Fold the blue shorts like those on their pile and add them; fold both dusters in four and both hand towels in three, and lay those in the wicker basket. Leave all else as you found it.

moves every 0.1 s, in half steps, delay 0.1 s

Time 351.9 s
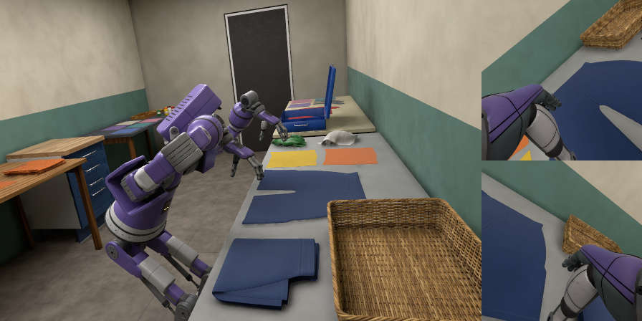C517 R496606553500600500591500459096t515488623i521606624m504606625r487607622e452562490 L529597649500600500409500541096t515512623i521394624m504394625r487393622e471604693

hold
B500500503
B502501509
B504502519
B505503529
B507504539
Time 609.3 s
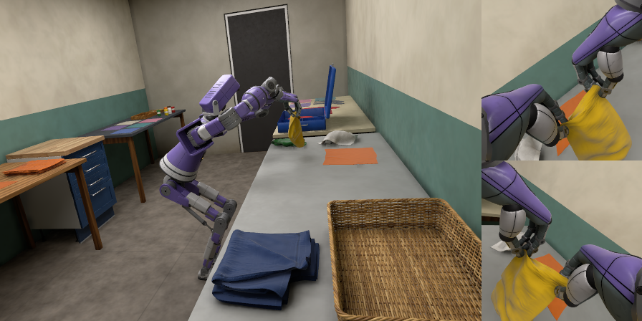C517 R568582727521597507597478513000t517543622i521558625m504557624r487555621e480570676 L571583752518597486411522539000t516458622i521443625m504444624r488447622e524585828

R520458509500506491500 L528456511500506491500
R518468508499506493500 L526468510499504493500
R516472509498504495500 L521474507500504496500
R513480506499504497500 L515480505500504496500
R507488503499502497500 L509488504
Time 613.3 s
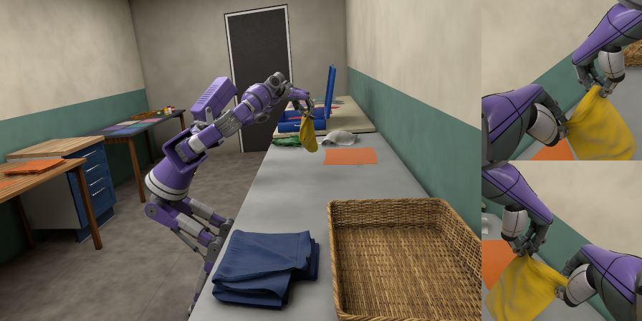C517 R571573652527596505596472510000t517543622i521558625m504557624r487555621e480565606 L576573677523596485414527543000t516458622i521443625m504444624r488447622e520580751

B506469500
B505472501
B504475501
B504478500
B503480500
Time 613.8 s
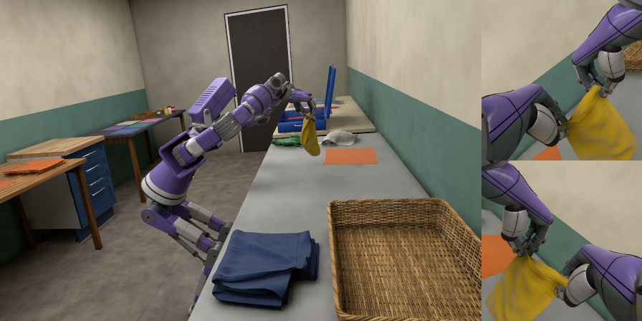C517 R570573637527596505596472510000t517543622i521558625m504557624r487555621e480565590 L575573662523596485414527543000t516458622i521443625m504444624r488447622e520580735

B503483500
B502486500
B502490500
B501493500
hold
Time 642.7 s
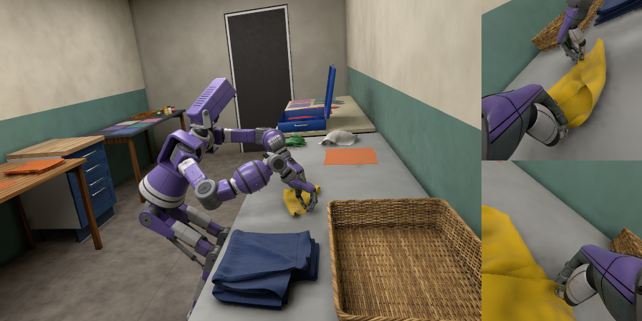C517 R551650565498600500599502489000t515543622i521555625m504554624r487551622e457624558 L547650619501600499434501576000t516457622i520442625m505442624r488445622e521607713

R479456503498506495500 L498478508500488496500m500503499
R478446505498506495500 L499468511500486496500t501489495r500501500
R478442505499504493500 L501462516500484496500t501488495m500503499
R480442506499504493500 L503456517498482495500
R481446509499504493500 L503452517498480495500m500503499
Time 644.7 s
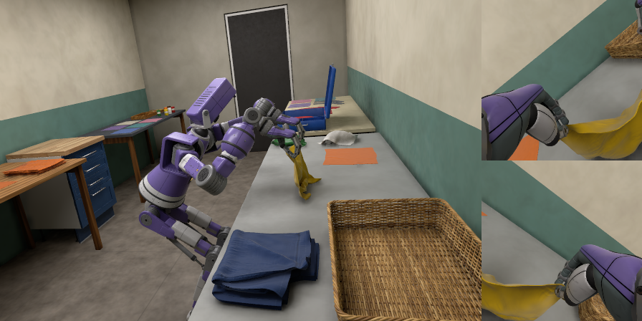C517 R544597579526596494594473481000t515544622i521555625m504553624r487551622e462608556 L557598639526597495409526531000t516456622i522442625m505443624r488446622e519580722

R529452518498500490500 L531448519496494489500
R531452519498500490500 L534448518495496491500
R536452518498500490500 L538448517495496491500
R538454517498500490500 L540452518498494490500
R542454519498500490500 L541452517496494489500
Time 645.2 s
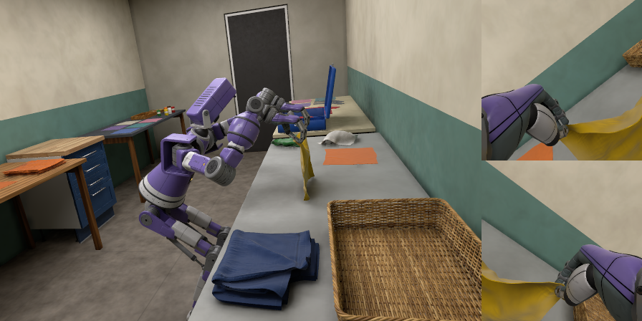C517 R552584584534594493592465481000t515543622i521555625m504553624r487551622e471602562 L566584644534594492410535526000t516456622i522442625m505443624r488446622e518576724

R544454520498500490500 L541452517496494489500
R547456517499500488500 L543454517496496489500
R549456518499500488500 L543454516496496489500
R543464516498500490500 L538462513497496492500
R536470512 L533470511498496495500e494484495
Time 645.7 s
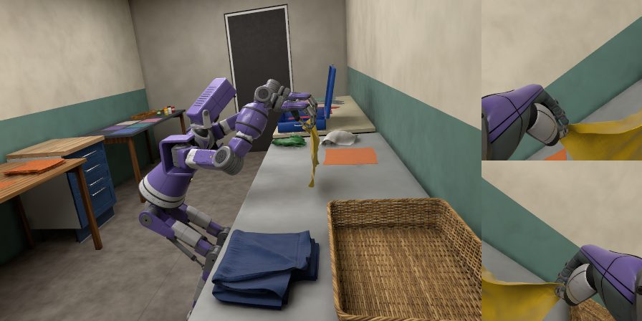C517 R565572589542590491589457482000t515543622i521555625m504553624r487551622e480594569 L578571649542590491412543520000t516456622i522442625m505443624r488446622e517572723

R525480507500500496500 L523480508498498495500
R515488505 L513488506
R506494501499500497500
R502498501
L501500498500498500500
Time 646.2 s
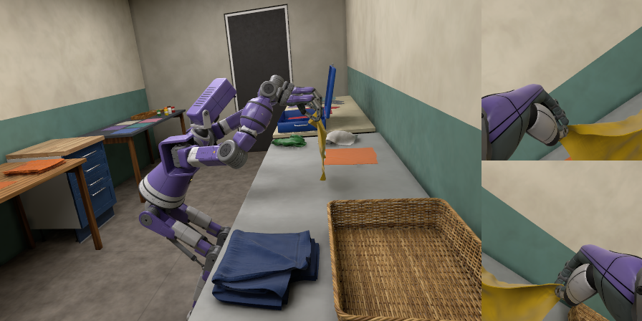C517 R571567591545589491587454482000t515544622i521555625m504553624r487551622e483590574 L583566651545589491413546519000t516456622i522442625m505443624r488446622e516570723

hold
L500500500
hold
hold
hold
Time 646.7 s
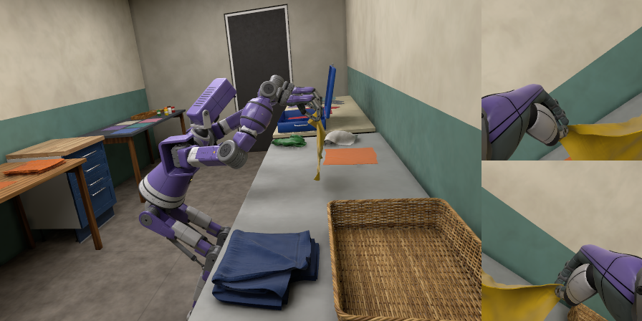C517 R571567591545589491587454482000t515544622i521555625m504553624r487551622e483591574 L583566650546589491413546518000t516456622i522442625m505443624r488446622e516570722

hold
hold
hold
hold
hold
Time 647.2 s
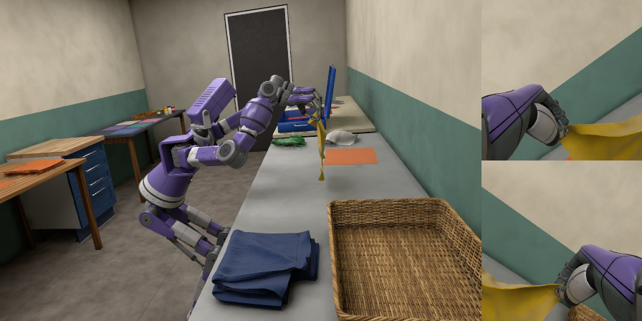C517 R571567591545589491587454482000t515544622i521555625m504553624r487551622e483591574 L583566650546589491413546518000t516456622i522442625m505443624r488446622e516570722

hold
hold
hold
hold
hold
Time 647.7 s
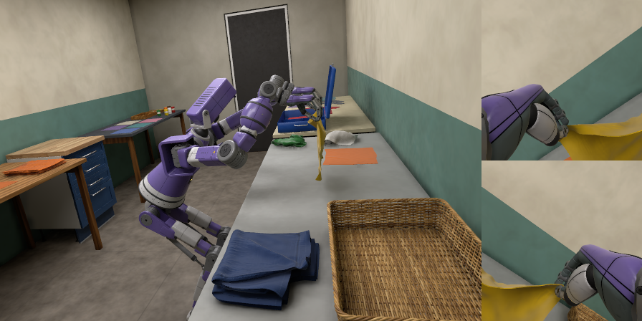C517 R571567591545589491587454482000t515544622i521555625m504553624r487551622e483591574 L583566650546589491413546518000t516456622i522442625m505443624r488446622e516570722

hold
hold
hold
R503502497 L504502502
R509504495 L510504502
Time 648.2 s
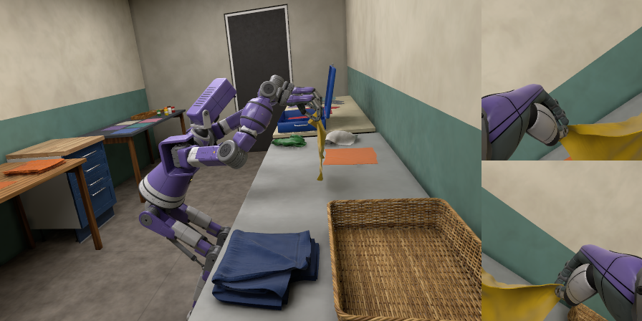C517 R571567591545589491587454482000t515544622i521555625m504553624r487551622e483591574 L583566650546589491413546518000t516456622i522442625m505443624r488446622e516570722

R516510494 L518510504
R520514489 L524514505499500502500
R524518487501500503500e498496499 L527520508
R523522484e497496497 L527522508499500502500
R519524487 L524526509501500503500
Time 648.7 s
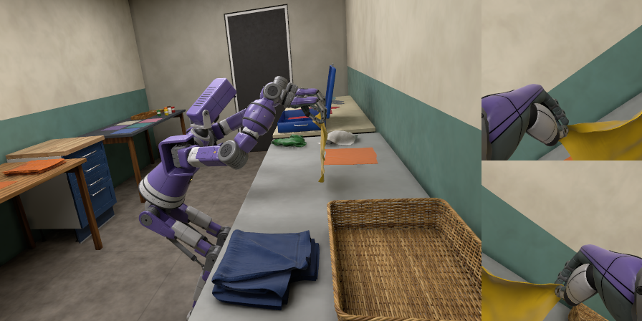C517 R575570589544589491587455482000t515544622i521555625m504553624r487551622e484591574 L588569652545589491413546518000t516456622i522442625m505443624r488446622e517572722

R514528489501500503500 L519528507
R508528493 L510528507499500502500
R500530496501500503500 L501530507499500502500
R491532500501500503500 L491532505500500504500
R482532501501500503500 L483534503
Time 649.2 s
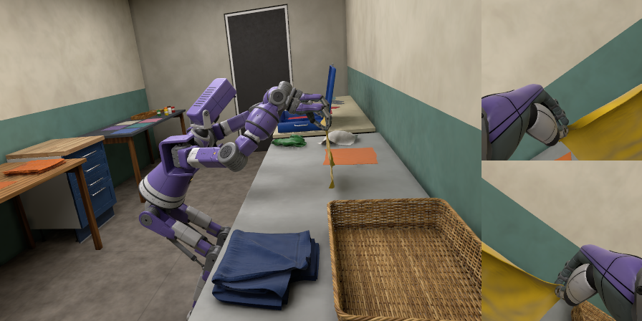C517 R578577586543590491588457482000t515544622i521555625m504553624r487551622e483593573 L592577654543590491412544518000t516456622i522442625m505443624r488446622e518576724

R478532501500500504500 L480534506502500505500
R477532503500500504500 L477532507
R476530504502500505500 L477530507500500504500e499504522
R476528504502500505500 L477530507502500505500e499508522
R476526504500500504500 L475526506502500505500e499506517
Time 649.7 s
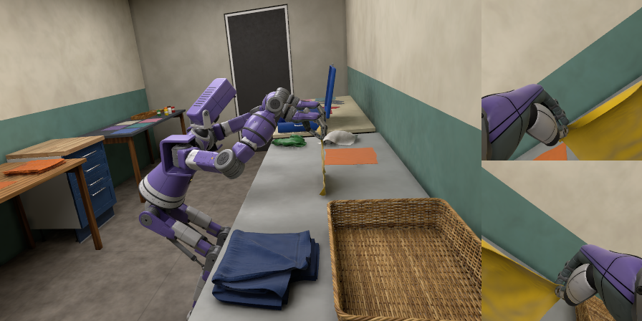C517 R572585587540591492590460482000t515544622i521555625m504553624r487551622e479599569 L586586655540591492410541518000t516456622i522442625m505443624r488446622e519580729

R474526504500500504500 L475526506502500505500e499508517
R473528505502500505500 L473526505502500505500e500510515
R473522507502500505500 L473522505500500504500
R471524506 L471524506500500504500
R471524506500500504500 L471526506502500505500
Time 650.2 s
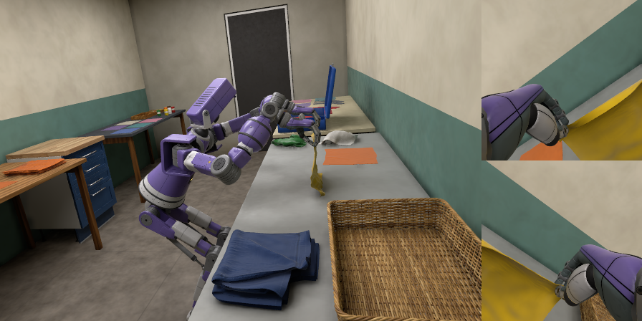C517 R565592588536593493591463481000t515544622i521555625m504553624r487551622e475603565 L579592656536593493409537519000t516456622i522442625m505443624r488446622e519582733

R472522505502500505500 L471522506502500505500
R471524506501500507500 L471522506502500505500
R471524506 L471524506502500505500
R471524506502500505500 L471524506499500506500
R472524505502500505500 L471524506499500506500
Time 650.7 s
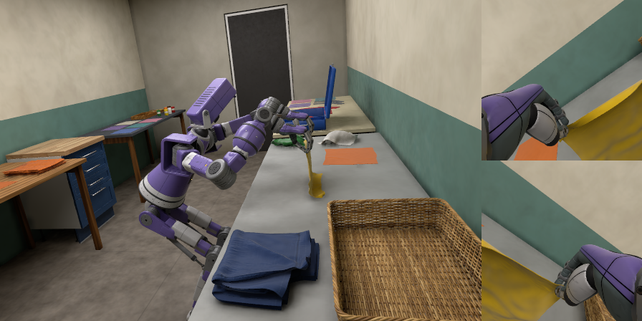C517 R558599590532594493593467481000t515544622i521555625m504553624r487551622e470606561 L571599658532595494407533519000t516456622i522442625m505443624r488446622e518585737

R471522506502500505500 L471522506502500505500
R471524506500500504500 L471524506502500505500
R472524505500500504500 L473524507502500505500
R473524505501500507500 L473524507502500505500e497500512
R472522505e485512493 L472524505
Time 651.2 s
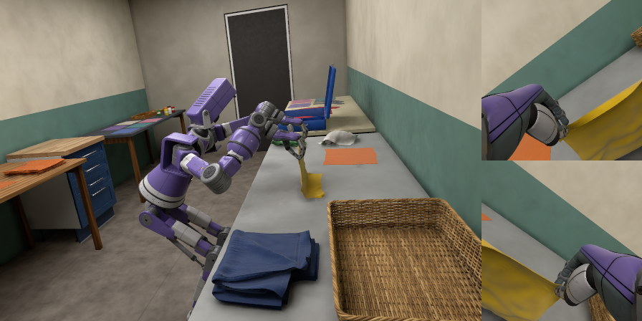C517 R550605592528596494594471481000t515544622i521555625m504553624r487551622e465609558 L563605660528596494406528519000t516456622i522442625m505443624r488446622e518588740

R471522506502500505500 L472522505500500504500
R471524506502500505500 L473524507502500505500
R471522506500500504500 L473522507502500505500
R471522506500500504500 L471524506502500505500
R471522506502500505500 L468522507502500505500
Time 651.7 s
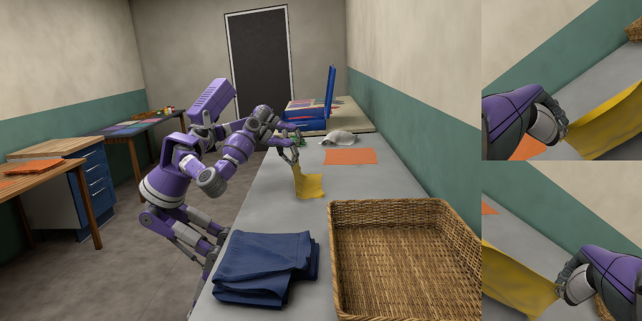C517 R541612593524597495595476481000t515544622i521555625m504553624r487551622e460612555 L555612661524597495405524519000t516456622i522442625m505443624r488446622e517590743

R471520506502500505500 L469520506500500504500
R469520506500500504500 L471520506500500504500
R469520506500500504500 L470520508502500505500
R468520507502500505500 L468520507502500505500
R468518507502500505500 L468518507500500504500e498502505
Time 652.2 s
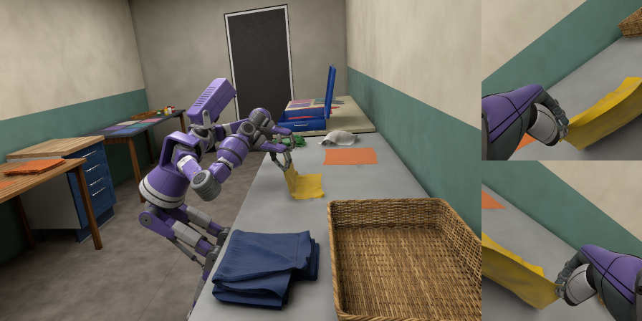C517 R534617595520598496596479480000t515544622i521555625m504553624r487551622e455613554 L547617663520598496404520520000t516456622i522442625m505443624r488446622e517592744

R468518507500500504500 L468518507500500504500e498502505
R469518506500500504500 L469518506502500505500e499500502
R469518506500500504500 L469518506502500505500
R469516506500500504500 L471516506500500504500
R473512507500500504500 L473512507500500504500
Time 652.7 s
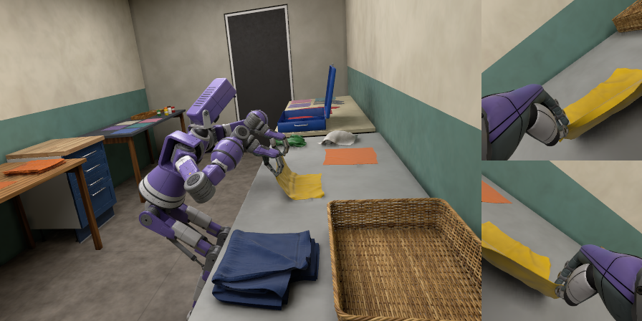C517 R525622597517599497597483480000t516544622i521555625m504553624r487551622e449613551 L539622665516599497403516520000t516456622i522442625m505443624r488446622e517593745

R478510505 L478510505
R486508502501500503500 L485508504
R491506500 L490506502
hold
hold
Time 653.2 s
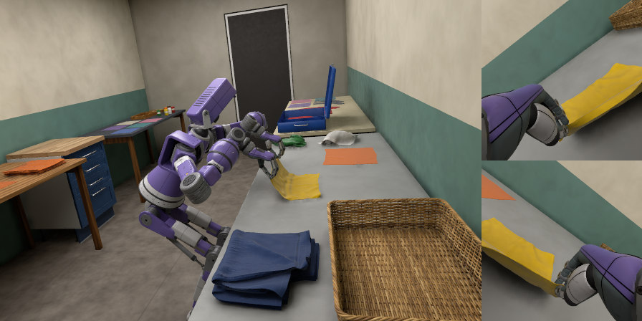C517 R520624598514599497597486480000t516544622i521555625m504553624r487551622e446613550 L534624666514599497403515520000t516456622i522442625m505443624r488446622e517594746

R500500500
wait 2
R503500499 L503500499501500503500
R507498499501500503500 L507500499
R514498498 L514498498
R521498497500500504500 L521496498501500503500
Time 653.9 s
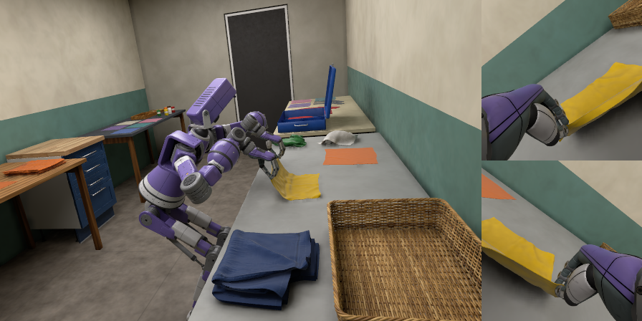C517 R521624597513599498597487480000t516544622i521555625m504553624r487551622e448613551 L535624666513599497403513520000t516456622i522442625m505443624r488446622e517594745

R528496495500500504500 L526496496502500505500
R533496495500500504500 L531498494502500505500
R536498494502500505500 L534498493502500505500
R538500493501500507500 L536498494499500506500
R538500493501500507500 L535498496499500506500
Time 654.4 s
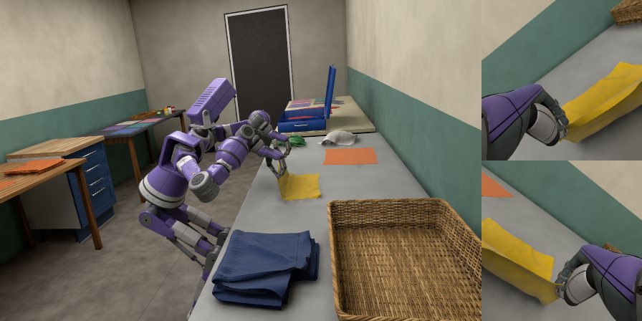C517 R530624596507600499598493480000t516544622i521555625m504553624r487551622e456614554 L543623664507600499402508520000t516456622i522442625m505443624r488446622e517594744

R537500495502500505500 L535500496502500505500e502492492
R536502494500500504500 L536502494502500505500
R536502492500500504500 L536504494502500505500
R538506493502500505500 L536506494500500504500
R537508495502500505500 L536508494500500504500
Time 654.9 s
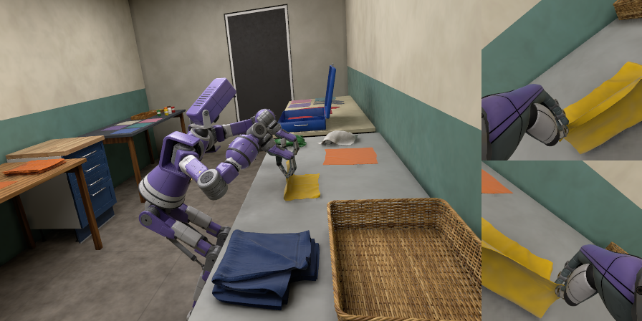C517 R538624595502600499598498480000t516544622i521555625m504553624r487551622e462613557 L551624663502600500402502520000t516456622i522442625m505443624r488446622e518593742

R536510492500500504500 L536510494500500504500
R536512492500500504500 L536512494502500505500
R536516494500500504500 L534514493502500505500
R536514494500500504500 L533514495500500504500
R533514495500500504500 L532516497500500504500
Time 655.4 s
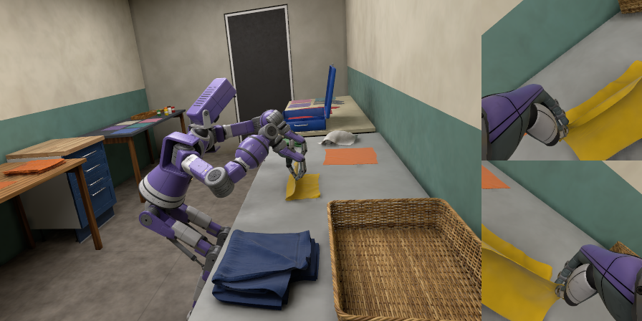C517 R549628593497600500598503480000t515544622i521555625m504553624r487551622e470613562 L561627662497600501402497520000t516456622i522442625m505443624r488446622e519595738

R531516494501500503500 L530516496500500504500
R531520494501500503500 L528520495
R531522494501500503500 L528522495501500503500
R528524495501500503500 L528524495501500503500
R528526495501500503500 L528526495501500503500
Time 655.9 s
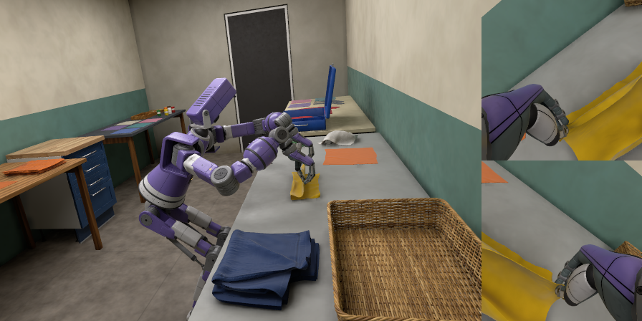C517 R556632592494600501598506480000t515544622i521555625m504553624r487551622e473614565 L568632661493600502402493520000t516456622i522442625m505443624r488446622e520597735

R526528496500500504500 L528528497501500503500e503506488
R526528496 L525528498e502504490
R523530497501500503500 L521528497499500502500
R521528497 L519528498499500502500
R521532498 L519530498501500503500
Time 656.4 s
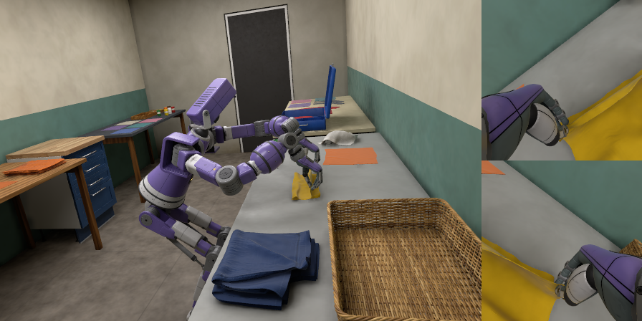C517 R563639591490600502598510480000t515544622i521555625m504553624r487551622e477615569 L574640660491600502403491520000t516456622i522442625m505443624r488446622e521600731

R518530499500500500500 L517530497
R514526498499500502500 L512528497
R510522498 L509522500
R507514499500500500500 L506514501
R503510499 L504510500
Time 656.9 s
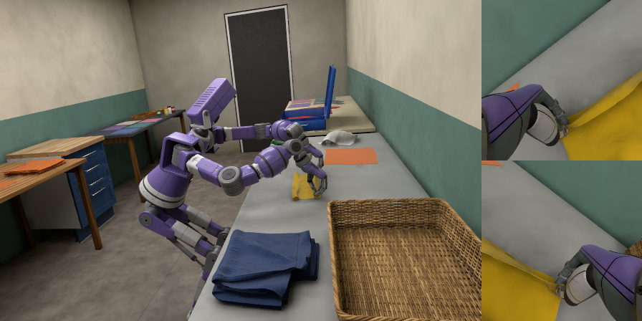C517 R567646591489599502597511480000t515544622i521555625m504553624r487551622e479617572 L578646659490599502403490520000t516456622i522442625m505443624r488446622e521603729

hold
R500502500
hold
hold
R500496500 L497496501
R497494501 L496494500
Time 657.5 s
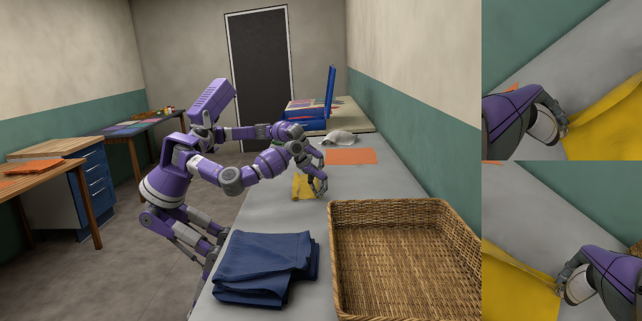C517 R567647591489599502597511480000t515544622i521555625m504553624r487551622e479618572 L578647659490599502403490520000t516456622i522442625m505443624r488446622e521604729

R496488500 L495490502
R493486501 L492488503499498502500
R491488500 L490486502
R488492501 L488490503
R488496503 L488496503
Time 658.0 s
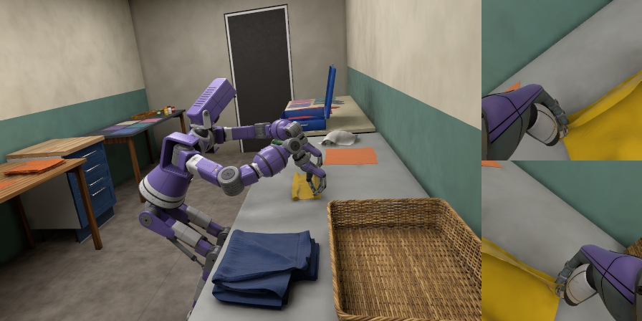C517 R565644591490599502597511480000t515544622i521555625m504553624r487551622e479617571 L576644660489599502403489520000t516456622i522442625m505443624r488446622e521603730

R488502503 L488504503
R488510501 L490510502
R491514500 L493512501
R495512502 L496512500
R497508501 L497508501
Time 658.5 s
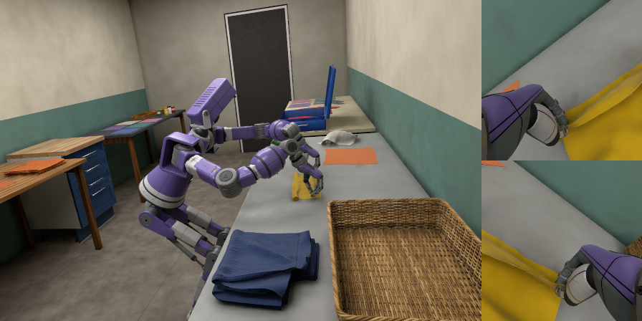C517 R562646592490599502597511480000t515544622i521555625m504553624r487551622e476618569 L573646660489599502403489519000t516456622i522442625m505443624r488446622e521604732

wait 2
L500500500
hold
Rt502512495 Lt501489496i499509497
Rt501508497i499493497m500499500r500502500 L502500501t501491497i499508498
R503500499t500498501i499499500m500503501r500506500 L504500500t501492497m500502499
R505500498t500491502i500504500m500506501r500508500 L505500498t500496498i499506498m500501499r500499500
R505500498t500490502m500506501r500507500 L505500498t500504501i499501500m500498501r500496500
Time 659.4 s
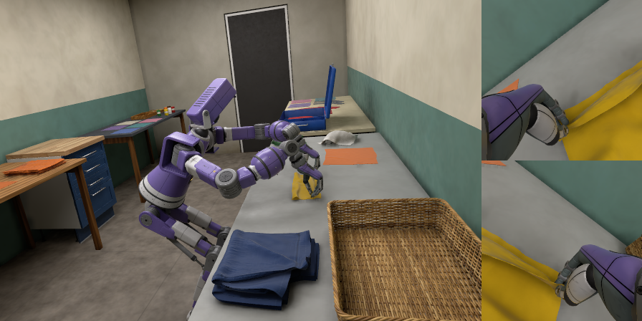C517 R562647592489599502597511480000t515543623i521556625m504555624r487554621e477619569 L574647660489599502403489519000t516456622i522443625m505443624r488446622e521604731

R504500500t500488502i500507500m500507501r500507500 L504500500t500511502i499496500m500495501r500492500
R506500501t500495501i500503501m500503501r500503500 L504500500m499497501r500494500
Rt500494500i500505500m500505500r500505500 L504502500t500512501i500492500m499494500r500493500
R505502498t500498500i500502500m500502500r500503500 L505502498t500504500i500497500m500498500r500498500
R505502498t500495500i500505500m500505500r500506500 Lt500506500i500494500m500494500r500494500
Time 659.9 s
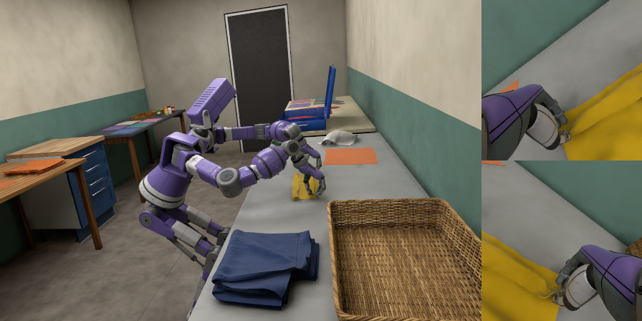C517 R564647592489599502597511480015t515531625i521562626m504562625r487562621e477618570 L575647660489599502403489519014t515467624i521438625m504439625r488438622e521604731

R505500498t500498500i500502500m500502500r500502500 L503500499501502498500t500503500i500498500m500497500r500497500
R504500500t500495500i500506500m500506500r500506500 L504500500t500506500i500494500m500494500r500494500
R504500500t500498500i500502500m500502500r500501500 L505500498t500503500i500498500m500498500r500497500
R505500498t500494500i500506500m500506500r500506500 L505500498t500506500i500494500m500494500r500494500
R505500498t500498500i500502500m500501500r500502500 L505500498t500503500i500497500m500497500r500497500
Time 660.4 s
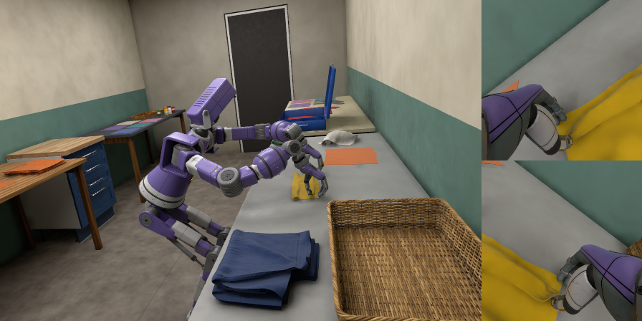C517 R565647591489599502597511480027t515526624i521568625m504568625r487569622e478618571 L576647660490599502403490520028t515474624i521432625m504432625r488431622e521604730

R507500499501500498500t500496500i500504500m500504500r500504500 L507500499t500504500i500496500m500496500r500496500
R512500499i500501500m500501500 L512500497t500503500m500498500
R522500495499500497500t500496500i500503500m500504500r500504500 L522500495499500497500t500503500i500497500m500497500r500497500
R531500494500500496500t500498500m500502500r500502500 L529500494498500495500t500503500i500497500m500497500r500497500e502492486
R535498492499502493500t500495500i500505500m500505500r500504500e518500519 L534498493499500493500t500504500i500496500m500496500r500497500
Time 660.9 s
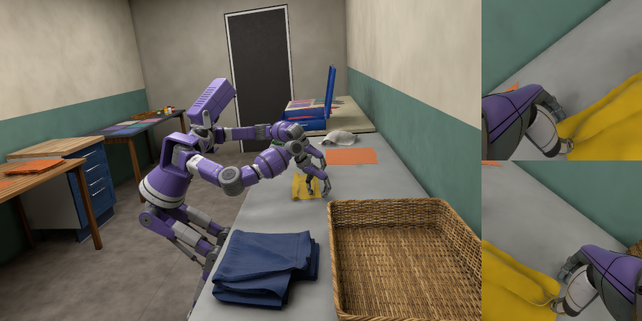C517 R568647591491600502598510480036t515521624i521572625m504572625r487573622e480617572 L579647659491600502403490520038t515479624i521427625m504427625r488426622e521604728

R536494492498502490500t500498500i500502500m500502500r500501500 L536492492500500491500
R527482493498500490500t500496500i500504500m500504500r500504500 L531482494498500490500t500503500i500497500m500497500r500497500
R522466495497500488500i500502500m500501500r500502500 L525466494497500488500t500503500m500498500r500497500
R512454497497500488500t501496500i500504500m500503500r500504500 L515454496497500488500t500503500i500497500m500498500r500497500
R507450499498500490500t501498500i500502500r500502500 L508450497498500490500m500498500r500498500
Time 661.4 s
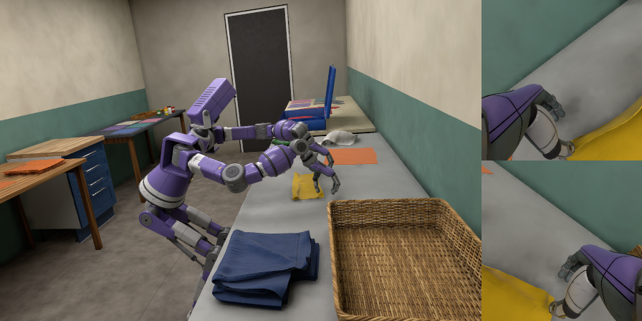C517 R577643589499600501598502480046t514517624i521577625m504577625r487578622e483616575 L588643657498600501402498520047t515484624i521422625m504422625r488422622e522602724

R499452502t500497500i500503500m500503500r500503500 L503452499499500493500t500502500i500498500m500498500r500498500
R491456505499500497500t500498500 L496456500t500502500i500498500m500498500r500498500
R483456508t500497500i500503500m500503500r500503500 L488456501t500503500i500498500m500498500r500497500
R479458512 L481458502i500498500m500498500
R473460516t500497500i500502500m500503500r500502500 L475460502t500503500i500498500m500498500r500498500
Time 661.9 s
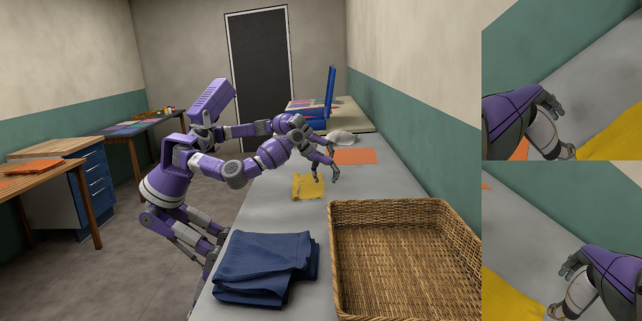C517 R576631589504600499598496480053t515513624i521581625m504581625r487581622e483611574 L588631657504600500402504520053t515487624i521419625m504419625r488418622e522597725

R468462516i500502500r500502500 L472464503i500498500m500498500r500498500e498476514
R467468514t500498500 L472468505i500498500m500498500
R470474513m500501500 L473474505
R477482512t500499500 L479482502
R486490507 L487490500
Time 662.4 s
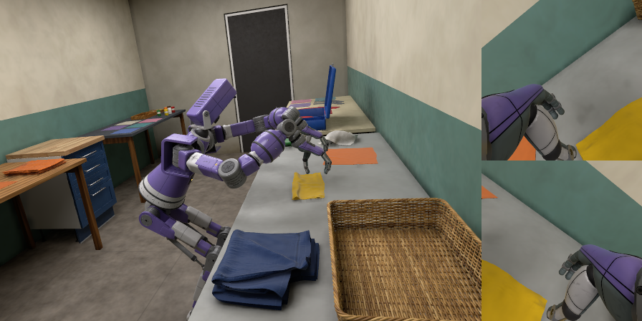C517 R568622593504600499598496480059t515510624i521584625m504584625r487584622e481609571 L581622658504600500402504520059t515490624i521416625m504416625r488416622e521592729

R494496504
hold
hold
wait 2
R498500499 L497500501 B501500500
R496500500 L493500501 B502500500
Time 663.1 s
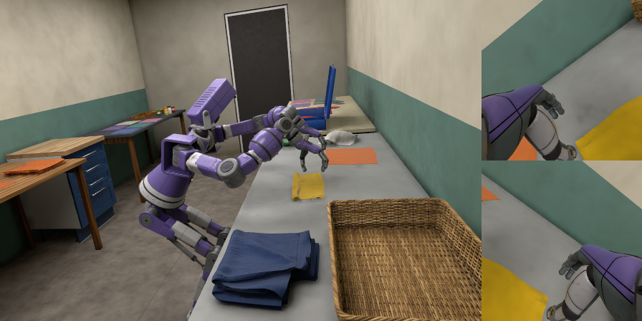C517 R566620594503600499598496480059t515510625i521584625m504584625r487584622e480609570 L579620658504600500402504520059t515490624i521416625m504416625r488416622e521592729

R491502500 L490500502 B504500500
R488502501 L490502502 B506500500
R486500502 L488502503 B508500500
R483500503 L483500503 B509500500
R480500506 L479500503 B510500500
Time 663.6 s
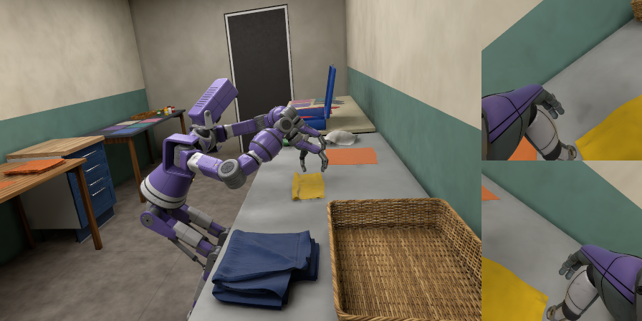C517 R566620594504600499598496480059t515510625i521584625m504584625r487584622e481609568 L579621658504600500402504520059t515490624i521416625m504416625r488416622e523592730

R476500504 L476500504 B511500500
R474500504 L475500506 B513501500
R472500505 L473500505 B514501500
R473500507e489510495 L471500506 B515500500
R469500506e484508491 L469500506 B515500500
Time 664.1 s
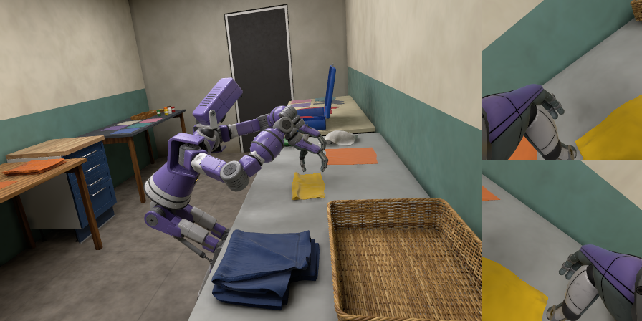C517 R566620594504600500598496480059t515510625i521584625m504584625r487584622e484610564 L579621658504600500402504520059t515490624i521416625m504416625r488416622e529592733

R466500507e483506488 L467498505 B516500500
R466502507 L468502507 B517500500
R468500507 L465498508 B517500501
R468500507 L466500507 B517500501
R464500508 L466500507 B517500500
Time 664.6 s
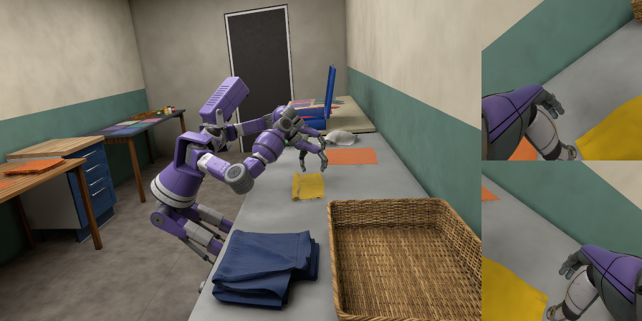C517 R566620594504600500598496480059t515510624i521584625m504584625r487584622e488612560 L579620658504600500402504520059t515490624i521416625m504416625r488416622e536592735

R466498507 L466500507 B517500500
R469500506 L469502506 B516500500
R468500507 L469500506e496490509 B515500500
R468500507 L469498506e496490509 B515500500
R473500505 L473500505 B514500500
